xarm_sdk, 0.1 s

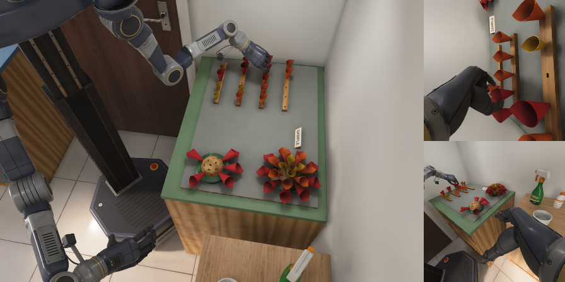R 500 -122 174, -55 42 -72, 52 85 10, 96, tips 15 -12 123, 21 106 124, 4 106 125, -13 107 122, -28 104 102. L 218 723 97, 7 61 -79, -99 14 2, 26, tips 15 -18 124, 15 -75 125, 6 -43 74, -10 -40 66, -22 -39 59. Base. Camera 899 -103 1066, -45 34 -83, 65 76 -5
right.set_servo_cartesian([500.2, -122.3, 174.2, 172.4, -43.6, 153.8])
right.set_gripper_position(850)
right.move_thumb(14.9, -12.0, 123.1)
right.move_index(21.1, 105.6, 124.2)
right.move_middle(4.0, 106.3, 125.3)
right.move_ring(-12.5, 106.7, 121.6)
right.move_little(-28.2, 104.3, 102.2)
left.set_servo_cartesian([218.0, 722.7, 96.7, 178.9, 38.2, -98.5])
left.set_gripper_position(230)
left.move_thumb(15.5, -18.3, 123.9)
left.move_index(15.3, -75.1, 125.4)
left.move_middle(6.2, -43.4, 74.1)
left.move_ring(-10.0, -40.1, 66.1)
left.move_little(-21.6, -38.9, 59.4)
base.move(0.0, 0.0, 0.0)

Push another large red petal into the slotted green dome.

right.set_servo_cartesian([500.5, -122.6, 174.1, 172.3, -43.6, 153.8])
left.set_servo_cartesian([218.6, 732.9, 83.7, 179.0, 38.0, -98.4])
left.set_gripper_position(233)
left.move_thumb(15.5, -18.1, 123.9)
left.move_index(15.3, -74.6, 125.4)
left.move_middle(6.6, -44.0, 73.4)
left.move_ring(-10.1, -40.0, 65.6)
left.move_little(-21.4, -38.9, 59.4)
base.move(-0.3, 0.1, 0.0)
